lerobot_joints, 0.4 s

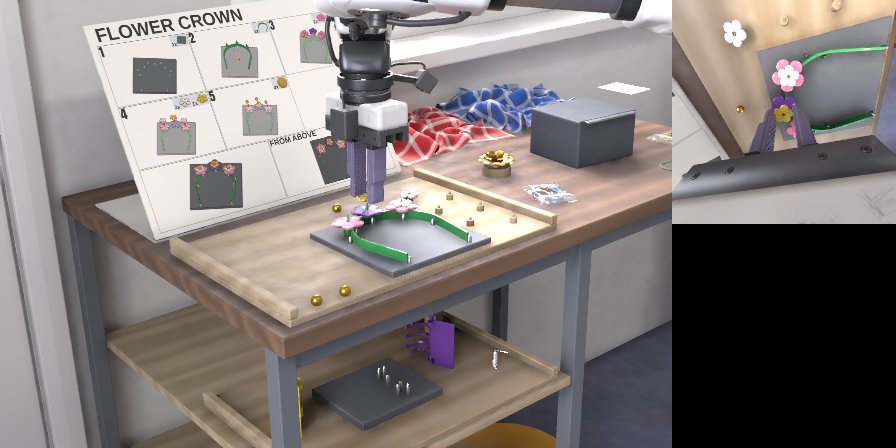R joints -46 98 105 101 85 74 48, 748 -21 61, 1 1 -100, -98 21 0, 24. Torso joints 621. Camera 6 875 469, 62 -70 -36, -76 -65 -4
{"j1.pos": -45.9, "j2.pos": 98.2, "j3.pos": 105.4, "j4.pos": 101.4, "j5.pos": 85.4, "j6.pos": 73.9, "j7.pos": 48.3, "grip.pos": 22, "t1.pos": 620.8}

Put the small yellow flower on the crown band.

{"j1.pos": -45.5, "j2.pos": 97.3, "j3.pos": 106.4, "j4.pos": 101.0, "j5.pos": 86.5, "j6.pos": 73.0, "j7.pos": 48.2, "grip.pos": 18, "t1.pos": 620.8}
